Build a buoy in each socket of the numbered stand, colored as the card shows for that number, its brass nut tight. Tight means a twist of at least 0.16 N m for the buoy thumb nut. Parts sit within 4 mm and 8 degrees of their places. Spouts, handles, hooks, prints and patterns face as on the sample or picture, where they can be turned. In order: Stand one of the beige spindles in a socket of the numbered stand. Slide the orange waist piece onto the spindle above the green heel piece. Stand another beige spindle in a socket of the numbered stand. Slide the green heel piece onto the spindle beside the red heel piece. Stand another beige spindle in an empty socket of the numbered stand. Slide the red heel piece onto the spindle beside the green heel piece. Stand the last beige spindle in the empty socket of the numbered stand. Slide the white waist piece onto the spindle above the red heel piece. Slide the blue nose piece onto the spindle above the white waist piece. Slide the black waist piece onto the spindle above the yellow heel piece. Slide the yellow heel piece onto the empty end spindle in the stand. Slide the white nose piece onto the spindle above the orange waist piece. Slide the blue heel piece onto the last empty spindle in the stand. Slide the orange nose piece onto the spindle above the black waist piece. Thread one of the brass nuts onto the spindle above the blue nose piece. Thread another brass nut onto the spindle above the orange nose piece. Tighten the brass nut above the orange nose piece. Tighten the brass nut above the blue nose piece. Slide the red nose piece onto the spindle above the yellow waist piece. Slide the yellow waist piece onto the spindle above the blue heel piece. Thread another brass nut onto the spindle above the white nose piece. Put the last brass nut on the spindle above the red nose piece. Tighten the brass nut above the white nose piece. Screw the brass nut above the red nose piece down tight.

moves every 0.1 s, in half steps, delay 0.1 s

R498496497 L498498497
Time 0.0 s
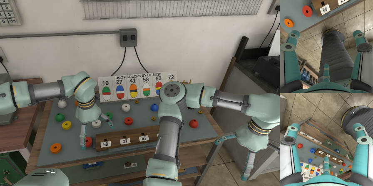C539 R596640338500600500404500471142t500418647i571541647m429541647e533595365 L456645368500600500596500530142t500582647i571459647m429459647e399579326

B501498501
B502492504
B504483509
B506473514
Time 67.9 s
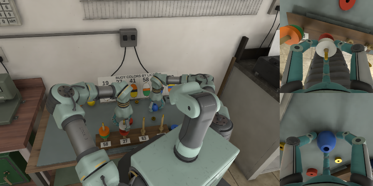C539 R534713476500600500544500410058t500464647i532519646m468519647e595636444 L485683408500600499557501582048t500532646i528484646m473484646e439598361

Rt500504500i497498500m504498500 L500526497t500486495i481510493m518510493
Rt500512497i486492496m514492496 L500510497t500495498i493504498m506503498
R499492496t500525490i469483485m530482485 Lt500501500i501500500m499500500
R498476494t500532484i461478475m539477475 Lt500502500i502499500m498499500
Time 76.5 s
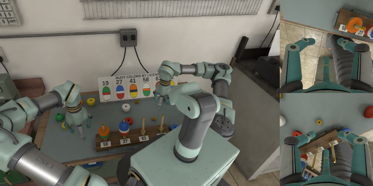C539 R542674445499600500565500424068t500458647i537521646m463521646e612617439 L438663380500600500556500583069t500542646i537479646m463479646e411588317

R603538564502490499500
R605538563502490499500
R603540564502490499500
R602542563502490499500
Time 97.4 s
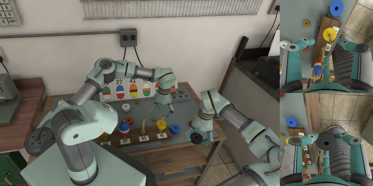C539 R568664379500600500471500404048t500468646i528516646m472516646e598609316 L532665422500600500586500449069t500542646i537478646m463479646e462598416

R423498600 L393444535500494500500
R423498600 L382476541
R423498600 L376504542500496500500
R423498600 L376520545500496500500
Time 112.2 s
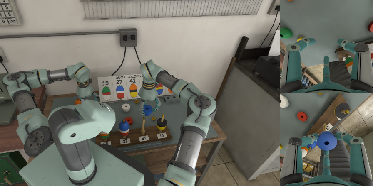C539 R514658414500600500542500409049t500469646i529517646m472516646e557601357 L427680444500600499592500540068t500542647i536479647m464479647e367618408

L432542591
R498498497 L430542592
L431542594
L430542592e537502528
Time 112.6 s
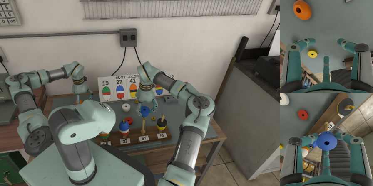C539 R512659413500600500541500409049t500469646i529517646m472517646e556603358 L415688461500600499592500540068t500542647i536479647m464479647e368620409

L434540590e544504532
L435536585
L448528568
L461522552
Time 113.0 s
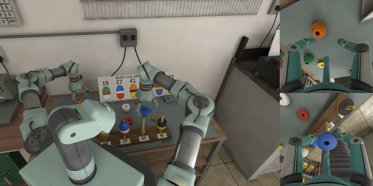C539 R512659414500600500541500409049t500469646i529517646m472517646e556602358 L402696478500600499592500539068t500542647i536479647m464479647e374621413

L476512532
L485506517
L492500506
hold
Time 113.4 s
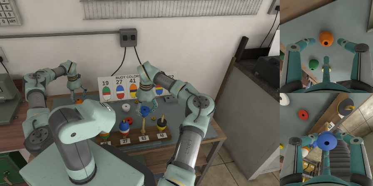C539 R512659414500600500541500409049t500469646i529517646m472517646e556602358 L398699484500600500592500539068t500542647i536479647m464479647e380624417

L500496497
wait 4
L501494494
hold
hold
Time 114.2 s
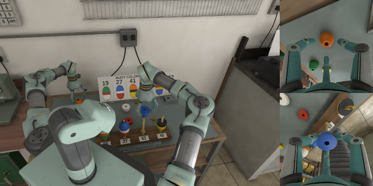C539 R512659414500600500541500409049t500469646i529517646m472517646e556602358 L398699484500600500592500540068t500542647i536479647m464479647e380624417

hold
R500514497 L500516497
R500532497 L500538497
R500544497 L502560496
R500548497 L502566496
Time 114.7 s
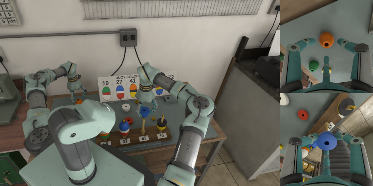C539 R512661414500600500541500409049t500469646i529517646m472517646e556604358 L398702484500600500592500540068t500542647i536479647m464479647e380625417

R499560496 L501554494
R499580496 L499536496t500496500i496502500m504502500
R499596496 L499516496t500492500i493504500m506504500
R502600496 L502504496500498500500t500491498i488507497m512507497
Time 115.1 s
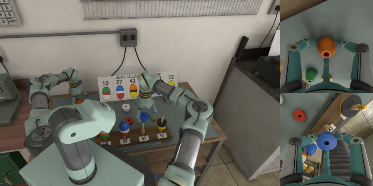C539 R511672414500600500541500409049t500469646i529517646m472517646e557611359 L398712484500600500592500540066t500541647i536480647m465480647e382630418

R500588497 Lt500498500i497502500m503501500
R500570497 Lt500496500i496502500m503502500
R500546497 Lt500487497i484509495m516509495
R500528497t500514496i481490493m518489493 L499492496t500474489i469518483m532518483
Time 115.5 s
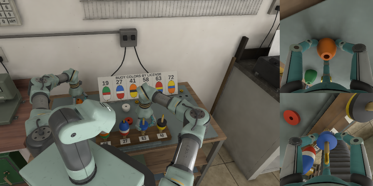C539 R512689414500600500541500409049t500469646i529517646m472517646e558622360 L398713484500600500591500540053t500535646i529483646m470483646e383631419

Rt500505499i493496498m506496498 L503476493t500468484i461522474m539522474
R500502497500498500500t500499500i501500500m499500500e495514503 L515454490t500472487i466520479m534520479
Rt500498500i502501500m498501500 L543434477t500476490i469518482m531519482
R502496496t500497500i503502500m498501500 L571424465t500477491i470517484m530518484
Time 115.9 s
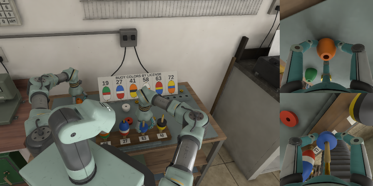C539 R511693414500600500541500409051t500467647i530517646m471517646e558625360 L399710483500600499591500540047t500531645i527484646m473484646e382629418

R502478496500494500500t500496500i503502500m497502500 L593428452t500478492i471517485m529517485
R502452496500488500500t500488500i510506500m490506500 L604436447t500479491i472516485m528516485
R503416493500478500500t500489500i508505500 L610444445t500479492i473516486m527516486
R508390490500472500500t500506500i496498500m504497500 L615448444t500480492
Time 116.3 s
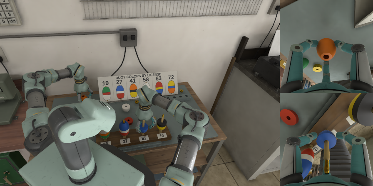C539 R512690413500600500545500411062t500461647i534520646m467520646e558623360 L413698477500600500592500540048t500532646i528484646m473484646e379622417

R519376482500470500500t500512500i490494500m510494500 L616452443
R532376473500470500500t500512500 L616454443i473515487m526515487
R551390457500470500500i490494500m509495500 L616456443
R570410444500468500500t500505500i496498500m504497500 L616458443
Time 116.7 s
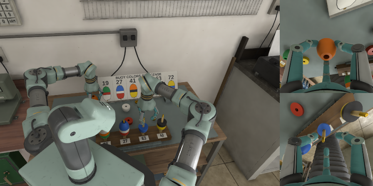C539 R514670411500600500560500420052t500467647i530517646m471517647e560609357 L434690467500600500591500540048t500532646i528484646m473484646e384618419

R587444429500468500500t500504500i496498500m504498500 L618460442
R598472420500470500500t500504499i496498499m504497499 L618462442
R603494416498470501500t500511496i485491494m515492494 L618464442e582478523
R605504417498470501500t500503499i497498499m503498499 L618464442e587474520
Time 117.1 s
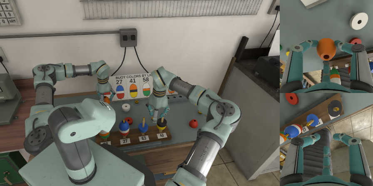C539 R529658400500600501574500433040t500472646i525514646m476514646e573599345 L454684458500600500591500540048t500532646i528484646m473484646e394614423

R604508418498470501500t500498501i502501501m497502501 L616464443
R604508418500470500500i507504503m493504503 L616462443
R603506416499470498500 L618464442
R603508416499468498500 L617466440
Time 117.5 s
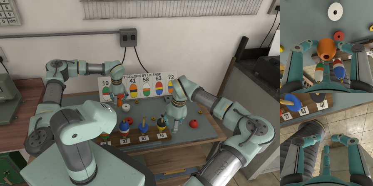C539 R547659386499600500585501448034t500474646i522513646m479512646e588600328 L476678448500600500592500540048t500532646i528484646m473484646e409610426

R603508416499468498500 L618468442
R604508418500470500500 L618468442
R602506419500470500500 L618468442
R596506424500470500500 L618468442
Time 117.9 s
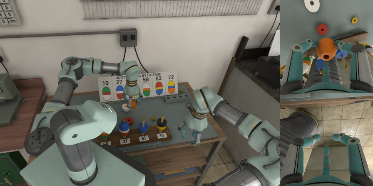C539 R566661372500600500594500465037t500473646i523514646m477513646e598601309 L497672438500600500591501540048t500532646i528484646m473484646e428606427

R579506435499474498500 L616468443
R559504449499478498500 L615470444
R536502468499486498500 L612472444
R521498481500492500500 L607476447
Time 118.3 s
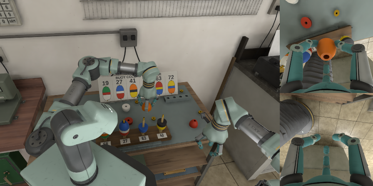C539 R582663360500600500598500481037t500473646i523514646m477513646e603602292 L519667428499600500592501540048t500532646i528484646m473484646e448603423

L590482457
L568490468
R497498500 L540496480
L521500488
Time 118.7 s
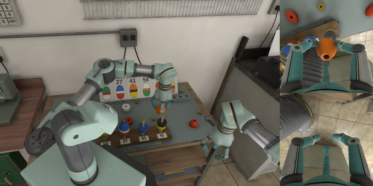C539 R585663357499600500599501485037t500473646i523514646m477513646e604603289 L536664420499600499591501540048t500532646i528484646m473484646e465602416

hold
hold
hold
L496498498
hold
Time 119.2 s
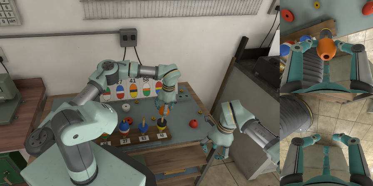C539 R585663357499600500599501485037t500473646i523514646m477513646e604603289 L539664419500600500592500540048t500532646i528484646m473484646e469603414

R496496501
R494496502
hold
hold
hold
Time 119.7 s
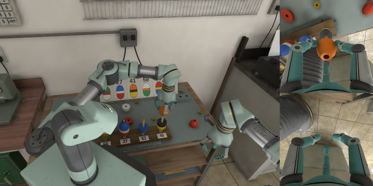C539 R584663358499600500599501484037t500473646i523514646m477513646e604603290 L539664419500600499592500540048t500532646i528484646m473484646e468603414

L497514500t500480493m527514487
L497528500
L497540500
L497538500
L497550500
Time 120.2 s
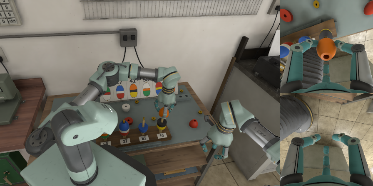C539 R584663358499600500599501485037t500473646i523514646m477513646e604603290 L539668419500600499591501540048t500532646i528484646m473484646e469605415

L494560499t500481493i474514487m526514487
L494562499
L494552499
L497534500
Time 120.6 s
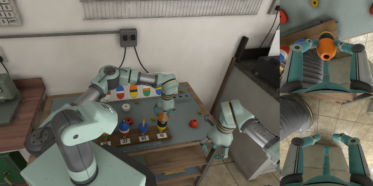C539 R584663358499600500599501485037t500473646i523514646m477513646e604603290 L539679419500600499592501540048t500532646i528484646m473484646e469611417

L497520500
L499508498i473514487
hold
hold
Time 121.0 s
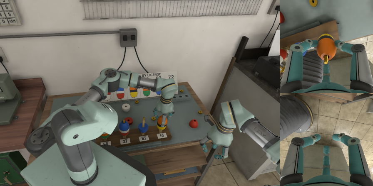C539 R584663358499600500599501485037t500473646i523514646m477513646e604603290 L539684419500600500592500540048t500532646i528484646m473484646e469615417

hold
hold
L496496498
L496494498
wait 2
L496498501
L496502501
hold
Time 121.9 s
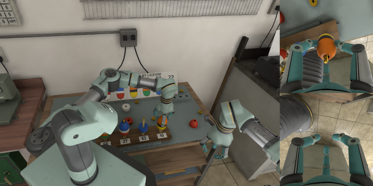C539 R584663358499600500599501485037t500473646i523514646m477513646e604603290 L539683419500600500592500540048t500532646i528484646m473484646e469614417

hold
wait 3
L496500498500498500500t500490497i486507495m514507495
Lt500501500i499500500m501500500
Lt500502500i501499500m499499500
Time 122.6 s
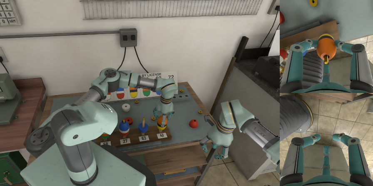C539 R584663358499600500599501484037t500473646i523514646m477513646e604603290 L539684419500600500591500541048t500532646i528484646m473484646e469615417

L497500500500498500500t500503500i502499500m498499500
L497490500500494500500t500503500i503499500m497499500
L499476498500490500500t500508500i507496500m493496500
L498456497500482500500t500511500i510494500m489494500
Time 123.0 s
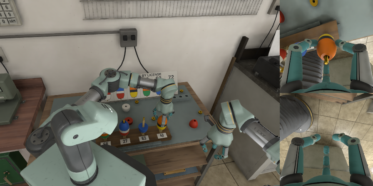C539 R584663358499600500599501484037t500473646i523514646m477513646e604603290 L539684419500600500591501542054t500536646i530483646m470482646e469615417

L498444497500478500500t500496501i496502501m504502501
L496434498502476499500t500489501i490506501m510506501
L497430500502476499500i490506500m510506500
L496436501500474500500t500498499i498501499m502502499
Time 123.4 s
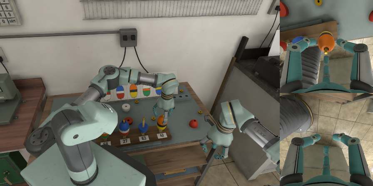C539 R584663358499600500599501485037t500473646i523514646m477513646e604603290 L539675419500600500585500553057t500536647i532482647m469482647e469610416

L497446500500474500500t500489497i487507495m513508495
L497460500500474500500t500496500i496502500m503502500
L496472498500476500500t500491497i489507496m511506496
L496482498500480500500t500481492i476514487m523513487
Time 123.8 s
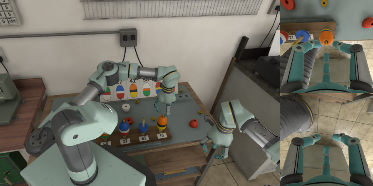C539 R584663358499600500599501484037t500473646i523514646m477513646e604603290 L539665419500600500576500565034t500526645i521488645m479488645e468604415

L496486498500484500500t500497499i497502499m504502499
L497492500t500507504i510494505m491494505
Lm484491508
hold
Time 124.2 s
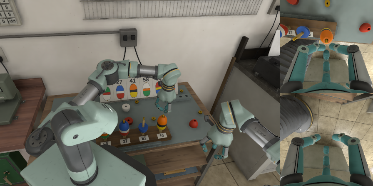C539 R584663358499600500599501484037t500473646i523514646m477513646e604603290 L539663419500600500568500573018t500520644i514492643m487492643e468602414

hold
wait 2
L496498501
L493500500
L491500501
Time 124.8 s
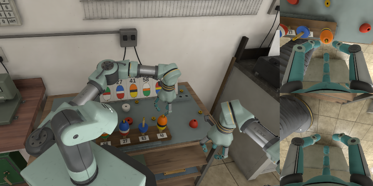C539 R584663358499600500599501485037t500473646i523514646m477513646e604603290 L539663419500600500568500573038t500527647i524487647m477487646e468602414

hold
hold
hold
B500499501
B503495504
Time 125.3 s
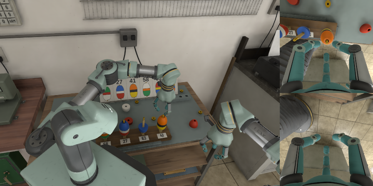C539 R584663358499600500599501485037t500473646i523514646m477513646e604603290 L538663419500600500568500573038t500527647i524487647m477487646e468603415

B508487510
B514477517
B520468524
B526460529
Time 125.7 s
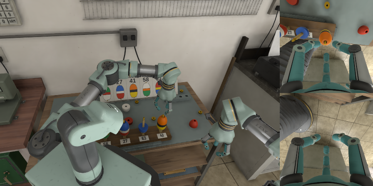C539 R588662361500600500599500488037t500473646i523514646m477513646e609603293 L540663421500600500565500576038t500527647i524487647m477487646e470603415

B531453535
B534448539
L499496498 B537444543
B539441545
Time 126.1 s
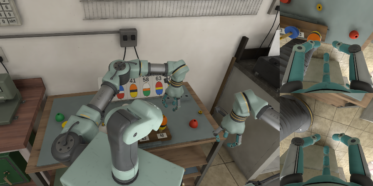C539 R608663376499600500600501499037t500473646i523514646m477513646e637603312 L553663430500600500556500583038t500527647i524487647m477487646e484603415

B540439547
B540439547
B539440546
B538443544
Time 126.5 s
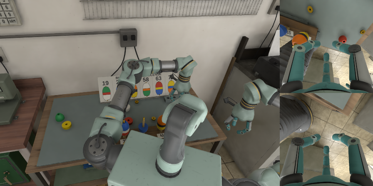C539 R626663395499600500599501512037t500473646i523514646m477513646e663603335 L565663441500600500545500589038t500527647i524487647m477487646e498603418

B535447540
B531452536
B526459531
B521467525
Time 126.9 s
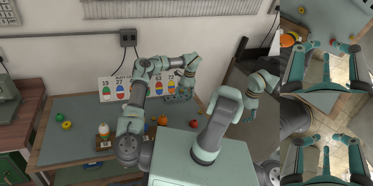C539 R638663410499600500598501522037t500473646i523514646m477513646e678603352 L573663451500600500536500593038t500527647i524487647m477487646e506602420

B515476518
B509485512
B504493505
hold
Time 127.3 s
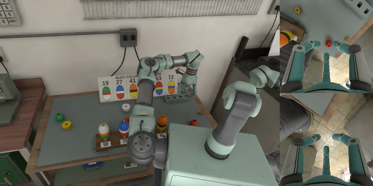C539 R643663418499600500596501526037t500473646i523514646m477513646e688602364 L576663455500600500532500595038t500527647i524487647m477487646e512602422

hold
hold
hold
hold
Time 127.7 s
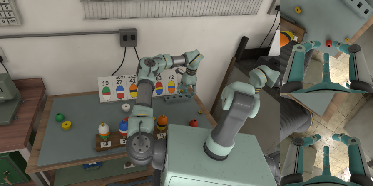C539 R643663418500600500597500526037t500473646i523514646m477513646e688603364 L575663455500600500532500595038t500527647i524487647m477487646e513602422

hold
hold
hold
R488508514500502500500 L485502503500490500500
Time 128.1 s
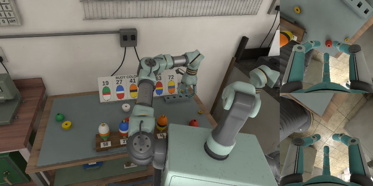C539 R643663418499600500597501526037t500473646i523514646m477513646e688603364 L576663455500600500532500595038t500527647i524487647m477487646e513603422

R478522532500506500500 L472510509500480500500
R466542556500510500500 L455520519500468500500
R455554572500512500500 L442528526500462500500
R447562585500512500500 L430532532500456500500
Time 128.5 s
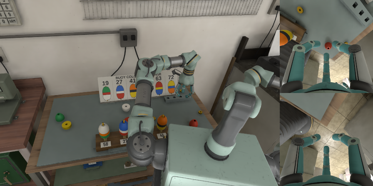C539 R639668424499600500597501522037t500473646i523514646m477513646e685604369 L571666458500600500520500598038t500527647i524487647m477487646e510604423

R444564590502514499500 L421536533500456500500
R444566590502514499500 L418536536500456500500
R444566588502514499500 L416536534500456500500
R445566589503512500500 L418538536500456500500
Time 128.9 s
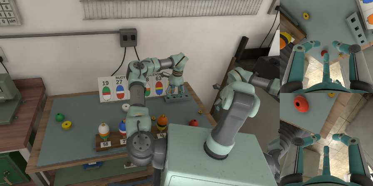C539 R630680441500600499599500514037t500473646i523514646m477513646e674611384 L557672464500600499492501600038t500527647i524487647m477487646e500608424

R445566589503514500500 L418538536502454499500
R447564588503514500500 L419538537500454500500
R448562583502514499500 L418538536500456500500
R456550567502510499500 L419536537501456502500
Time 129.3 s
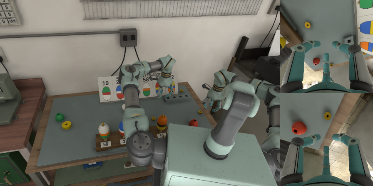C539 R620693457499600499600501506037t500473646i523514646m477513646e659619396 L543680471500600499465501594038t500527647i524487647m477487646e491614424

R468538549502508499500 L419538534501456502500
R482522530503506500500 L419536534501456502500
R490510517 L421536533500456500500
R495504506 L420536536502456499500
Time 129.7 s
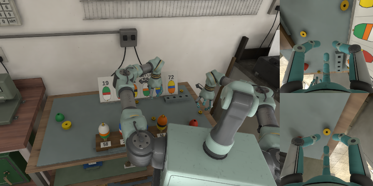C539 R614700466500600500600500500037t500473646i523514646m477513646e646626403 L528687478500600499441500581038t500527647i524487647m477487646e485619423

L422536535502456499500
R500498497500500500500 L422538535501454502500
L424536534501456502500
L433532530501456502500
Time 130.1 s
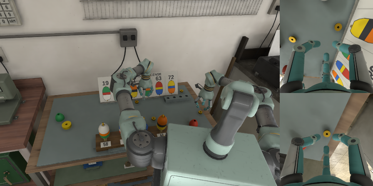C539 R614700467500600500600500500037t500473646i523514646m477513646e644627404 L512695486500600500419500558038t500527647i524487647m477487646e481626423

L441526524500458500500
L458518517500462500500
L471512511500468500500
L482506505501480502500
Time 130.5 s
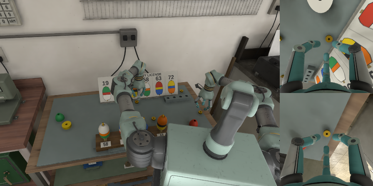C539 R614700467500600500600500500037t500473646i523514646m477513646e644627404 L504699489500600499408501539038t500527647i524487647m477487646e481629423

L490502502501488502500
L494498499
hold
L499496496
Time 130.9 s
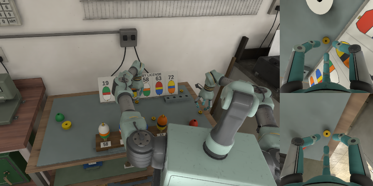C539 R614700467500600500600500500037t500473646i523514646m477513646e645627404 L502700491500600500405500532038t500527647i524487647m477487646e482630423

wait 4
R502498496 L504496492
hold
hold
R502496496
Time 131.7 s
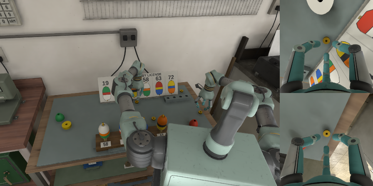C539 R614700467500600500600500500037t500473646i523514646m477513646e645627404 L502700490500600500405500532038t500527647i524487647m477487646e482630423

L502496496
hold
R500498497
R500514497 L501512494
R500532497 L501530494
R501552494 L499552496
